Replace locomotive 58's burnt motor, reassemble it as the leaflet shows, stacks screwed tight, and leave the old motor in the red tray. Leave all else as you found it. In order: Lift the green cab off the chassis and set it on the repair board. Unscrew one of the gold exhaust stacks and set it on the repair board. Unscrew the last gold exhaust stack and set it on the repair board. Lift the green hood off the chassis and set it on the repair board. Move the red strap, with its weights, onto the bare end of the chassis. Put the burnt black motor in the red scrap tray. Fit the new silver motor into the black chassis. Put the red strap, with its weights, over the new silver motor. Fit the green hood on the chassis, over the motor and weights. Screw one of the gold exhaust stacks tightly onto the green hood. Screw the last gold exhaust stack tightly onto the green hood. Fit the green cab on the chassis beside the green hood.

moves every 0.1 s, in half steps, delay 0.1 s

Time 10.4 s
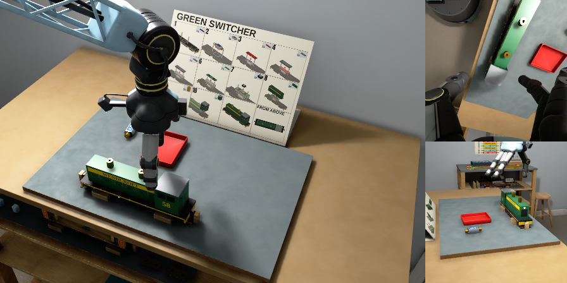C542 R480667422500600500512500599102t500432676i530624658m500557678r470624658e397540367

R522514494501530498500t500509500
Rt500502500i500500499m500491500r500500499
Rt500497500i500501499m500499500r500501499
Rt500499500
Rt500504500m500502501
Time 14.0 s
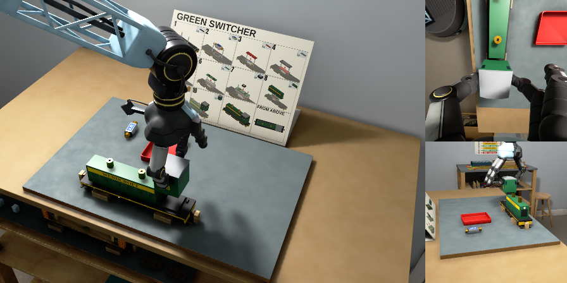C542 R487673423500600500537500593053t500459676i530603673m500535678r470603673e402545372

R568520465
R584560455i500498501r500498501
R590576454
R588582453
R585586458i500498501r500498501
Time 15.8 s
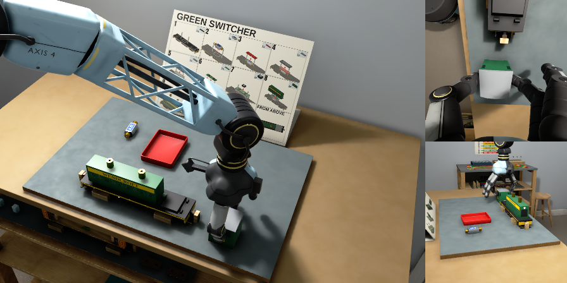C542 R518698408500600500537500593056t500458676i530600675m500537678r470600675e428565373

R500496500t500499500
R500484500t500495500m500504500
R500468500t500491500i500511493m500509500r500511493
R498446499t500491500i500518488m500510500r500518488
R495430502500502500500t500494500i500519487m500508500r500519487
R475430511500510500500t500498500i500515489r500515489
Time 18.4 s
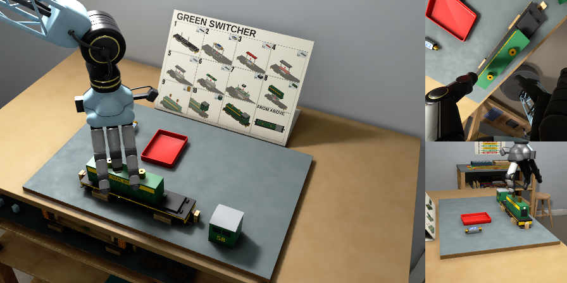C542 R453674437500600501522501402076t500449676i530624657m500548678r470624657e364545395

hold
hold
R502498501500500500500
R502500501
hold
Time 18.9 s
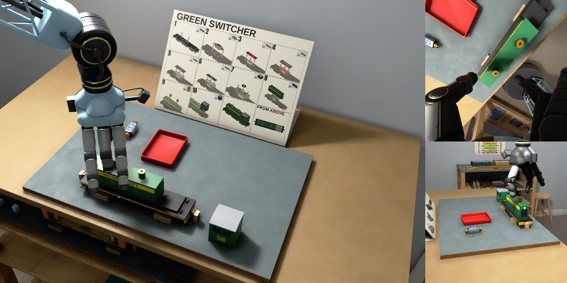C542 R449676438500600500520500402076t500449676i530624657m500548678r470624657e362545396

Rt500503500m500497500
R500504500t500507500m500493500
R500508500t500510500m500490500
R499512502t500512500m500489500
R499514502t500512500m500488500
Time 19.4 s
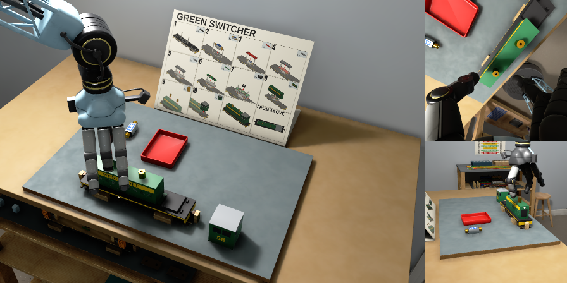C542 R449677438500600500520500402066t500454676i530624657m500543678r470624657e362545396

R499516502t500512500m500488500
R502516501t500512500m500488500
R502514501t500503499m500497499
R500512500t500506499i500497503m500492498r500497503
R498510499t500502500i500500499m500498500r500500499
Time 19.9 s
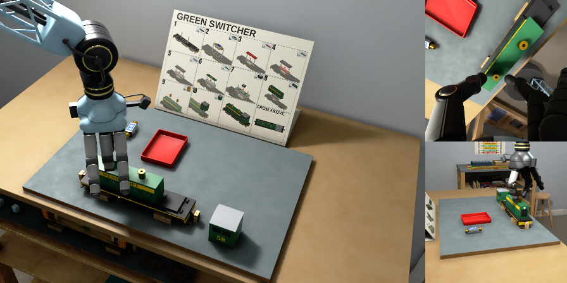C542 R449681439500600500520500402035t500469676i530624657m500527678r470624657e364547398

R500508500t500500501i500501499m500500501r500501499
R500504500t500503500i500499500m500497500r500499500
Rt500502500i500502499m500499500r500502499
Ri500500501m500497499r500500501
Rt500505499i500497503m500494499r500497503
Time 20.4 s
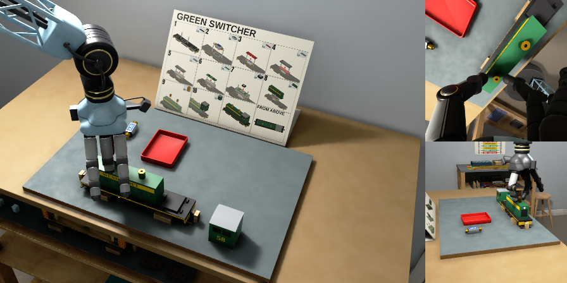C542 R449683439500600500520500402029t500472676i530623658m500524678r470623658e364548399

Rt500502500i500500499m500499500r500500499
R500500500500498500500t500504500i500500499m500497501r500500499
Rt500504500m500498501
R500500500500498500500m500497501
Rt500504500m500495500
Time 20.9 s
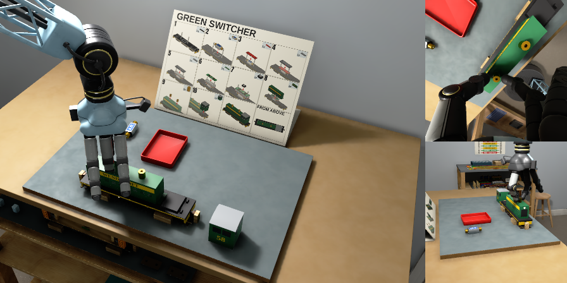C542 R449683439500600500521500402020t500476675i530619662m500520678r470619662e364548398

Rt500504500m500495500
Rm500498500
Rt500504501m500500499
R500500500t500504500m500500499
Rt500499500m500498499
Rt500505498i500504496m500488496r500504496
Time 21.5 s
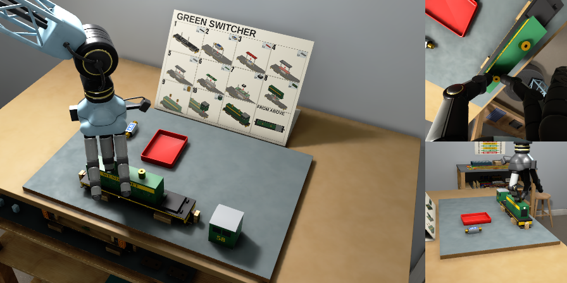C542 R449683439500600500522500402013t500482676i530619662m500518678r470619662e364547398

Rt500511495i500501500m500477491r500501500
R500500500500496500500t500518492i500497503m500470486r500497503
R499498502500464500500i500494505m500472487r500494505
R499498502500426500500i500492506r500492506
R499498502500402500500i500492505r500492505
R499498502500398500500
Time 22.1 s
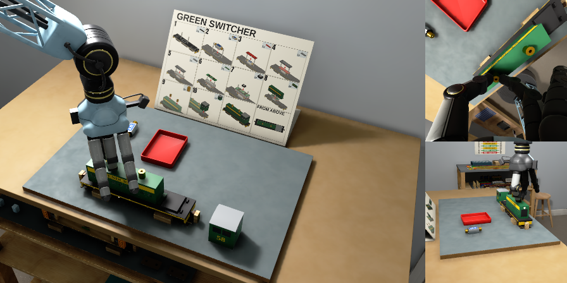C542 R449683438500600500544500410009t500483675i530614666m500515677r470614666e366546396

R499498502499398502500i500499501r500499501
R499498502499400502500
R499498502502400501500
R499498502502400501500
R497498501500400500500
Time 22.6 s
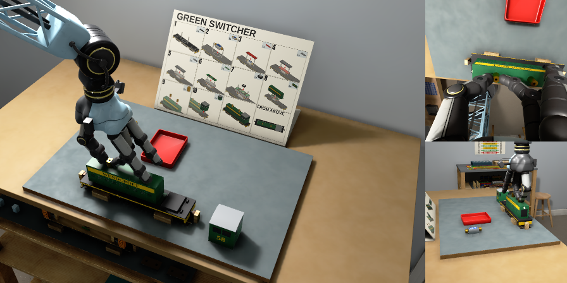C542 R449683438500600500598500479009t500483675i530606671m500515677r470606671e374543388

R499498502499400502500
R497498501499400502500
R497498501499400502500
R497498501500400500500
R497498501502400501500
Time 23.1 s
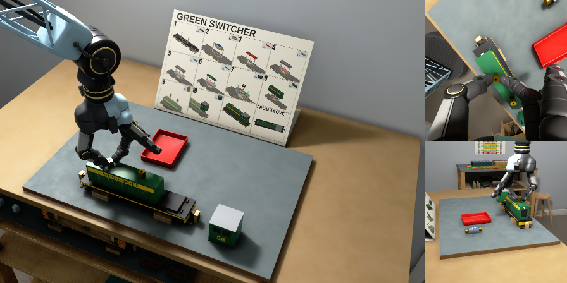C542 R449683438500600499572500569009t500483675i530607671m500515677r470607671e383540380

R499498502501400503500
R499498502499400502500
R497498501500400500500
R497496501500400500500
R497496501500400500500
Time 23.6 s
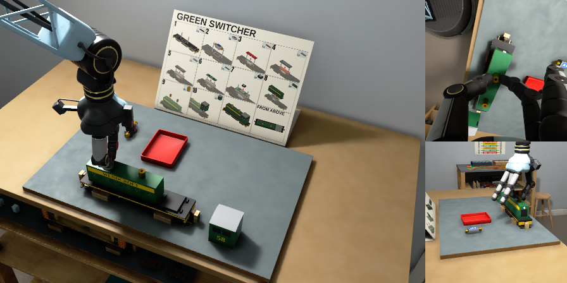C542 R449683438500600500501500600009t500482675i530607671m500514677r470607671e388540374

R498498503500400500500
R497496501500400500500
R497496501500400500500
R499496502500400500500t500519492i500501499m500475488r500501499
R499496502500400500500
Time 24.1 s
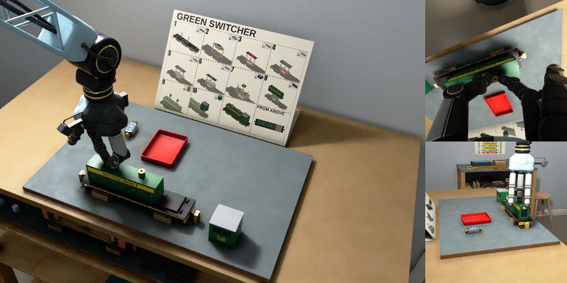C542 R449683438500600500423500564009t500482675i530607671m500514677r470607671e395540368

R499496502500400500500
R499496502500400500500
R499496502501400498500
R499496502501400498500
R497496501500398500500
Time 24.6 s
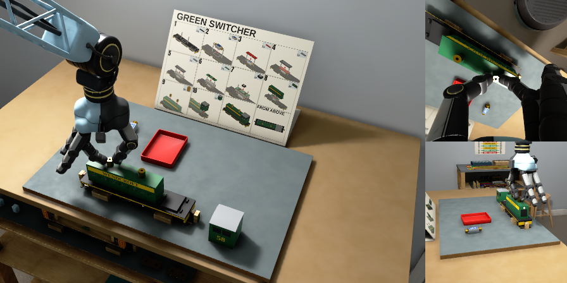C542 R449683438500600500402500481009t500482675i530603673m500514678r470603673e402541362

R499496502500398500500
R498496503500412500500
R498496503501448498500
hold
R497496501502498501500
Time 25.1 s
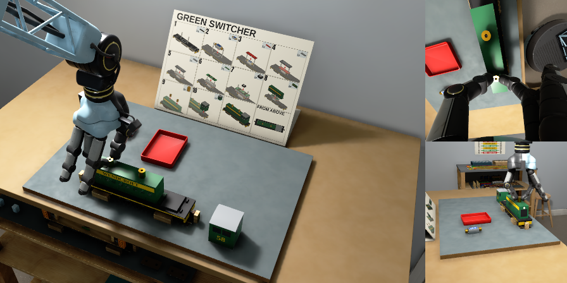C542 R450683438500600500442500418009t500483675i530603673m500515678r470603673e409543357

R497496501
hold
R498500499500500500500
hold
hold
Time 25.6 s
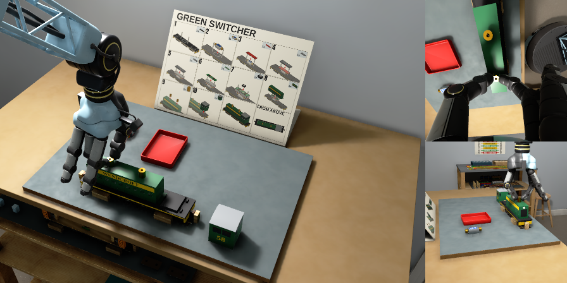C542 R450683438500600500444500417009t500483675i530603673m500515678r470603673e410543356

R499498502
hold
Rt500509496i500502499m500486494r500502499
R496496503500506500500t500499500i500501500m500499500r500501500e505500496
R496496503500510500500m500501500e506502494
R496496503500516500500t500499500e506502494
R497500501500536500500t500499500i500499501r500499501
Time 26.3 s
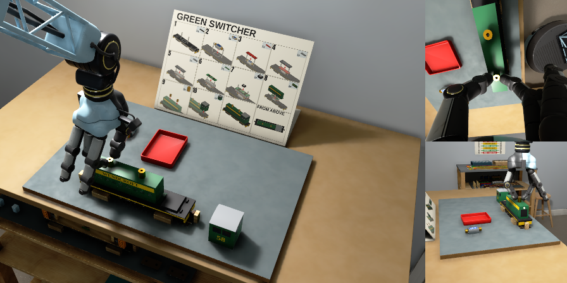C542 R449683438500600500441500419013t500482675i530603673m500518679r470603673e410543355

R500502500500570500500t500498500i500501499m500499499r500501499
R501502498499594502500t500494500i500503498m500504499r500503498
R500500500501602503500t500494500i500512492m500506499r500512492
R501500498502602501500i500514490r500514490
R501500498500602500500i500512491m500503500r500512491
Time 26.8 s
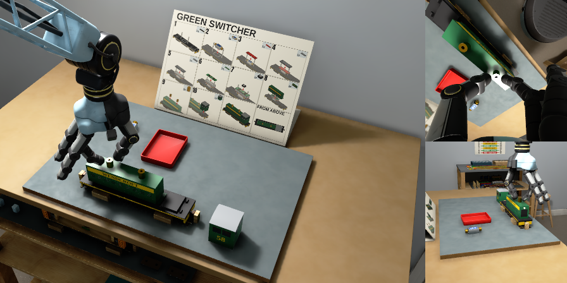C542 R449683439499600500403500474022t500477675i530610669m500522678r470610669e406542359

R498500499500602500500i500506495r500506495
R500500500499602502500i500506495m500499500r500506495
R499500497499602502500
R500500500500602500500
R500502500498600499500i500505496r500505496
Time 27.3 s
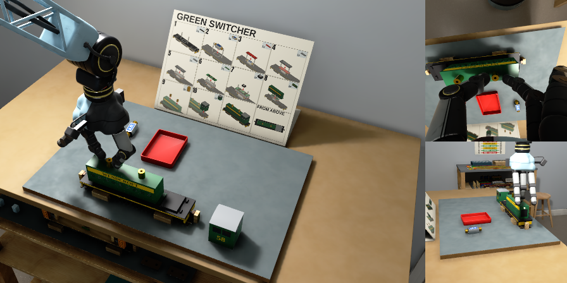C542 R449683438500600500420499560024t500475675i530616664m500523678r470616664e398540366

R498500499500600500500i500505496r500505496
R499502497500602500500i500505496r500505496
R501500498500602500500i500505496r500505496
R500500500500602500500i500504496r500504496
R500500500500602500500
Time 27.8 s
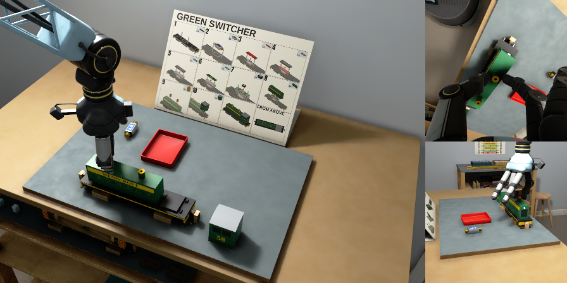C542 R449683438500600500497500600024t500475675i530621660m500523678r470621660e391539372

R498500499500602500500i500504496r500504496
R500500500500600500500i500503497r500503497e479502521
R500500500500600500500
R501500498500602500500
R500500500500602500500i500503497r500503497
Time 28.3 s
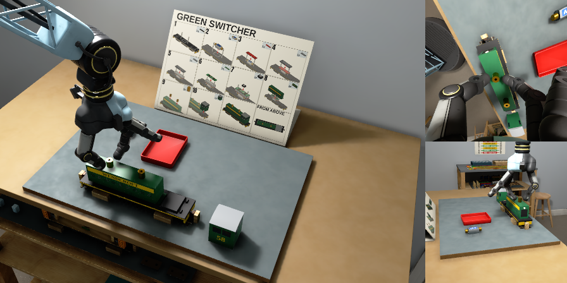C542 R449683438500600500577500564024t500475675i530620661m500523678r470620661e385540378

R500500500500602500500
R500500500500600500500i500503497r500503497
R500500500500600500500i500503497r500503497
R500500500500602500500i500503497r500503497
R501500498500602500500i500503497r500506494
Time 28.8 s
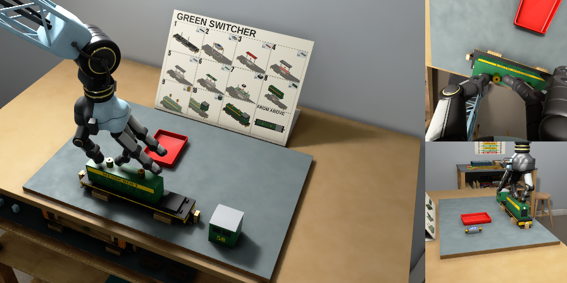C542 R449683439500600500598500480024t500475675i530618663m500523678r470618663e378541385

R500500500501602498500i500503497
R500500500499602497500
R500500500498602499500i500505496
R500500500500600500500
R501500498500576500500
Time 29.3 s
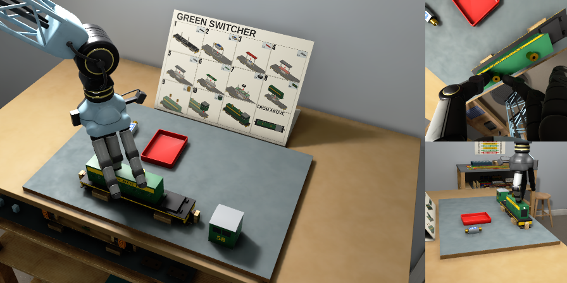C542 R449683439500600500536500407024t500475675i530618663m500523678r470619662e368545394

R500500500500538500500i500505496
Ri500505496
R500500500
hold
Rt500501500m500499500
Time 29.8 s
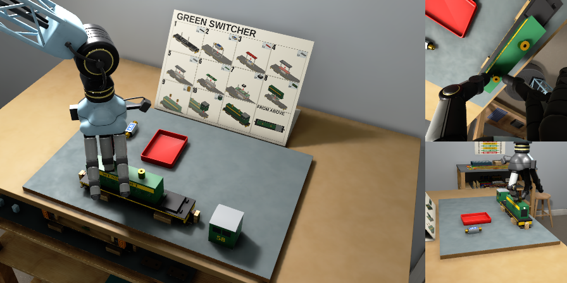C542 R449683439500600500520500402024t500475675i530624657m500523678r470619662e367546396

R500500500500498500500t500504500m500496500
R500500500500496500500
Rt500504500m500496500
Rt500504500m500496500
Rt500504500m500496500
Rt500504500m500496500
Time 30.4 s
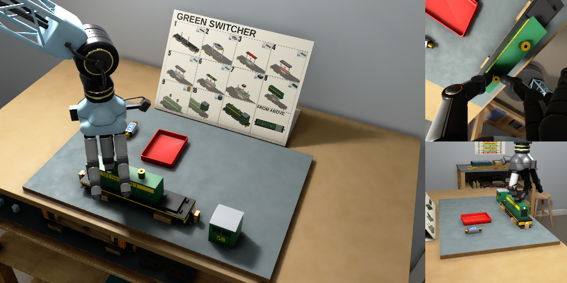C542 R449683439500600500522500402014t500481675i530625657m500517678r470619662e367546396

Rt500499500m500499500
R498498499500492500500t500502499i500498502m500495498r500505496
R498500499500456500500t500505498i500494505m500491496r500501499
R500500500500420500500t500507497i500493506m500489495r500496503
R500500500500400500500i500493506r500492506
R500498500500398500500t500507498i500492506m500489496r500493505
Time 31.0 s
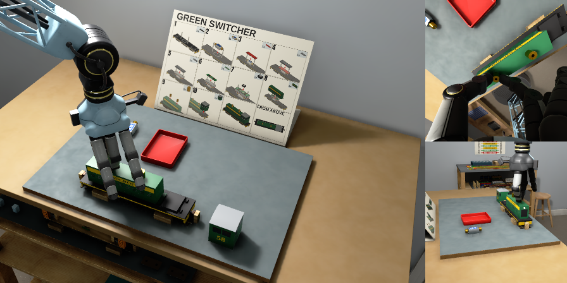C542 R449683438500600500556500417011t500482675i530619662m500516677r470615665e369544393

R499498502500398500500i500492506r500496502
R499498502500398500500t500506498i500492506r500499500
R499498502500398500500i500492505
R500498500500398500500
R499498502499400502500
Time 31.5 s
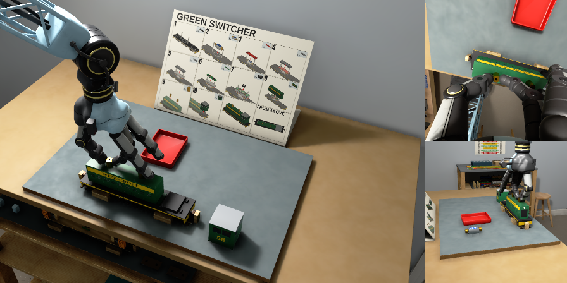C542 R449683438500600500600500492010t500482675i530608670m500516678r470603673e377541385

R497498501499400502500i500495503r500505497
R497498501500400500500i500494503
R497498501500398500500
R499498502500398500500
R499498502499398502500i500496502
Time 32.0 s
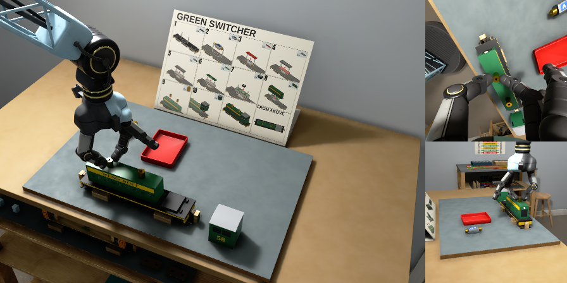C542 R449683438501600500568500573010t500482675i530600674m500516678r470607671e383540379

R497498501499400502500
R497498501500400500500
R497498501500398500500
R497498501500398500500
R499498502500398500500
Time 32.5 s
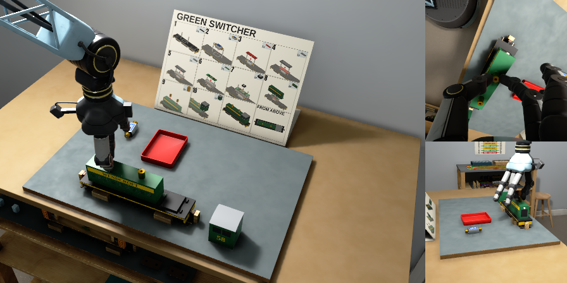C542 R449683438501600500485500599010t500481675i530597676m500515677r470608671e390539372

R497498501500400500500
R497498501500400500500t500508497i500499500m500491496
R499498502500400500500
R499498502500398500500
R499498502500398500500
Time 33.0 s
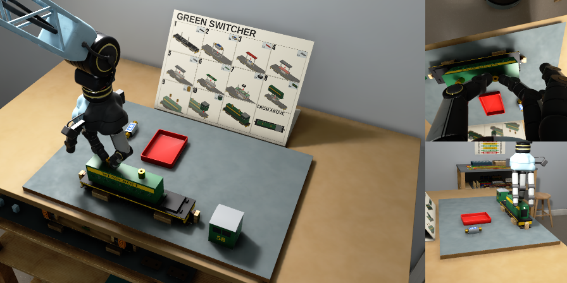C542 R449683438501600500414501551010t500481676i530595676m500514677r470608671e397540366

R499498502500398500500
R499498502500398500500
R499498502500400500500
R499498502500400500500
R498496503500398500500
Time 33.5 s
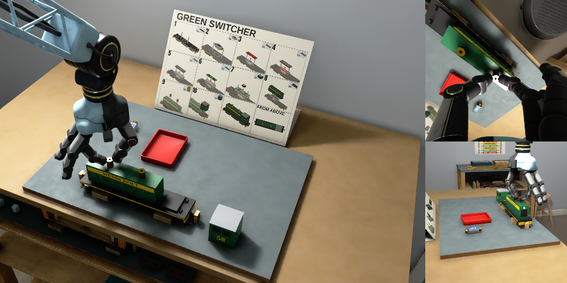C542 R449683438500600500407500464010t500481676i530596676m500515677r470608671e405541360

R498496503500398500500
R498498503500418500500
R499500502500456500500
R500500500500486500500
hold
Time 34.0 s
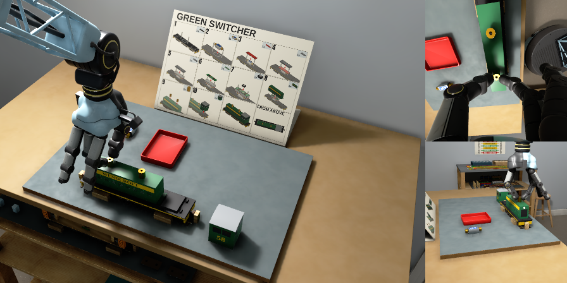C542 R449683438500600500447500415009t500484675i530596676m500516677r470608671e411543354

hold
Rt500503499i500499500m500491497e508504493
R502500501500504500500t500501500m500497499
R502500501502510501500t500499500i500501500m500501500e510504490
R500500500502522501500i500501500e507502492
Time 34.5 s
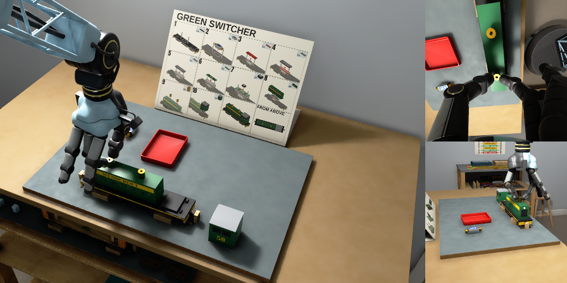C542 R449683438500600500446500416010t500484675i530595676m500517678r470608671e412544354

R501500498500552500500t500498500
R500500500500580500500m500500499
R497500501500596500500t500497500m500502500
R498502499499600502500t500496500m500504500
R501502498499600502500m500504500
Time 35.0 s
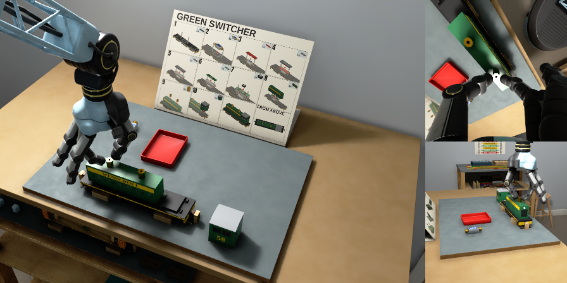C542 R449683438500600500409500460015t500481675i530596676m500519678r470608671e409542356

R500500500500600500500t500497500
R498498499500600500500i500502499m500501500r500501499
R499500497500600500500t500498500i500515492r500508494
R501502498500600500500t500498501i500517490r500511492
R500500500500600500500t500498501i500516490m500501501r500511492
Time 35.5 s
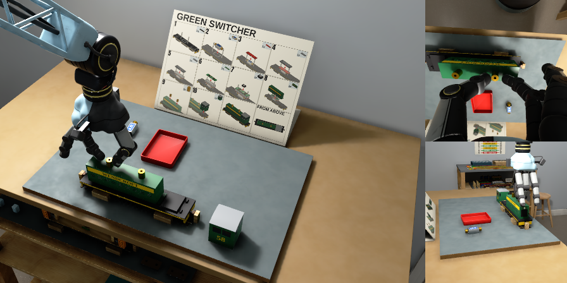C542 R449683438500600500411500545022t500477675i530603672m500522678r470608670e401540363

R500498500499600502500i500514490r500507495
R500500500499598502500i500512491m500501500r500509492
R501502498500598500500t500499500i500509492r500505495e479498521
R498500499500600500500i500505495r500505496
R499500497500600500500r500503497
